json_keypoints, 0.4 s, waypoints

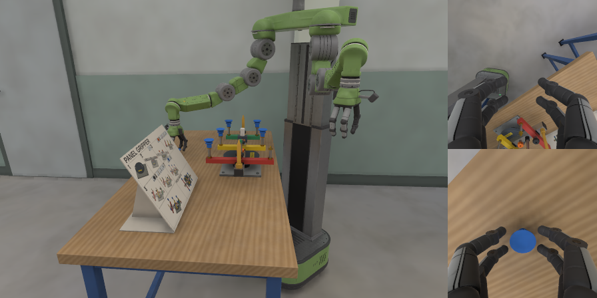R 585 -367 34, 0 0 -100, -98 -20 0, 52, tips 18 -34 146, 18 34 146, -18 34 147, -18 -34 146. L 398 526 302, 0 -1 -100, 99 13 0, 50, tips 18 33 147, 18 -33 147, -18 -33 146, -18 33 147. Base. Camera 1284 1024 572, -56 -76 -33, -80 60 -2
{"right": {"points": [585.6, -367.4, 154.4, 620.4, -360.1, 34.3, 549.9, -374.2, 34.5], "thumb": [18.3, -34.3, 146.4], "index": [18.4, 33.6, 146.5], "middle": [-18.4, 33.8, 146.5], "ring": [-18.4, -33.9, 146.5]}, "left": {"points": [398.9, 526.6, 421.7, 433.3, 530.4, 301.5, 363.7, 521.2, 301.8], "thumb": [18.2, 33.4, 146.6], "index": [18.4, -32.8, 146.6], "middle": [-18.4, -33.0, 146.3], "ring": [-18.4, 33.1, 146.5]}, "base": [0.0, 0.0, 0.000]}

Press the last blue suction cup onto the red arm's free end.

{"right": {"points": [584.9, -367.6, 151.6, 620.6, -360.5, 31.7, 549.8, -374.7, 31.5], "index": [18.4, 34.3, 146.2], "middle": [-18.4, 34.0, 146.2], "ring": [-18.4, -34.1, 146.5]}, "left": {"points": [398.2, 526.7, 421.7, 432.7, 530.5, 301.6, 363.0, 521.3, 301.9], "thumb": [18.6, 33.4, 147.2], "middle": [-18.4, -33.3, 146.3], "ring": [-18.4, 32.6, 147.1]}}
